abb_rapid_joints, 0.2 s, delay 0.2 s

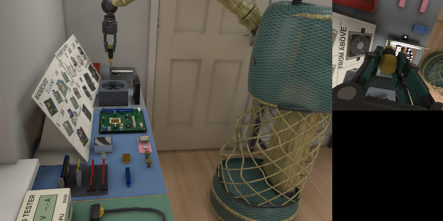R joints 126 9 6 67 -12 -61 93, 942 -285 207, 0 0 -100, -100 0 0, 28. Torso joints 580. Base. Camera 807 1333 638, -12 -88 -45, -99 10 7
MoveAbsJ [126.4,8.6,6.3,66.5,-12.1,-60.6,92.5], vmax, fine, tool0;
g_MoveTo 28.5;
Set_torso [580.5];
Set_base [0.0,0.0,0.0];

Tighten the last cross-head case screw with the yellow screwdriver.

MoveAbsJ [125.2,15.1,17.2,66.8,-25.4,-63.4,47.4], vmax, fine, tool0;
g_MoveTo 1.2;
